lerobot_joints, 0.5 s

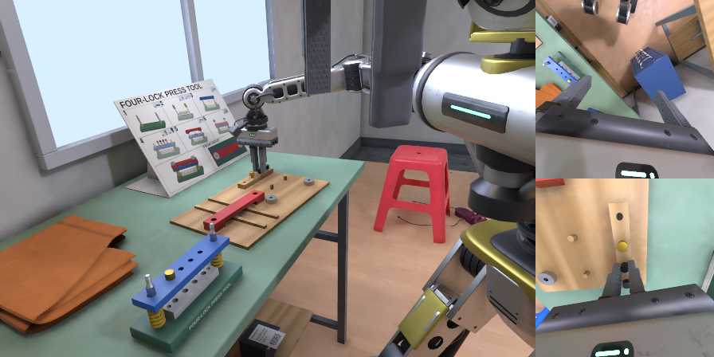R joints 104 98 -112 87 -92 82 -61, 309 -589 41, 0 0 -100, 78 -63 0, 14. L joints 153 37 -118 95 138 -101 50, 361 180 382, 0 0 -100, 0 100 0, 110. Torso joints 330. Base. Camera 462 421 424, -16 -91 -38, -98 20 -7
{"right_j1.pos": 104.2, "right_j2.pos": 97.7, "right_j3.pos": -112.1, "right_j4.pos": 87.2, "right_j5.pos": -91.6, "right_j6.pos": 81.7, "right_j7.pos": -61.3, "right_grip.pos": 12, "left_j1.pos": 152.8, "left_j2.pos": 36.9, "left_j3.pos": -118.1, "left_j4.pos": 95.1, "left_j5.pos": 138.1, "left_j6.pos": -101.1, "left_j7.pos": 50.3, "left_grip.pos": 100, "t1.pos": 330.1, "forward.pos": 0.0, "left.pos": 0.0, "turn_left.pos": 0.0}

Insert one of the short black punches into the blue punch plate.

{"right_j1.pos": 105.5, "right_j2.pos": 95.6, "right_j3.pos": -106.0, "right_j4.pos": 91.0, "right_j5.pos": -91.6, "right_j6.pos": 89.3, "right_j7.pos": -55.7, "right_grip.pos": 0, "left_j1.pos": 152.7, "left_j2.pos": 37.0, "left_j3.pos": -118.1, "left_j4.pos": 95.0, "left_j5.pos": 138.1, "left_j6.pos": -101.1, "left_j7.pos": 50.3, "left_grip.pos": 100, "t1.pos": 330.2, "forward.pos": -0.1, "left.pos": 0.1, "turn_left.pos": 0.0}
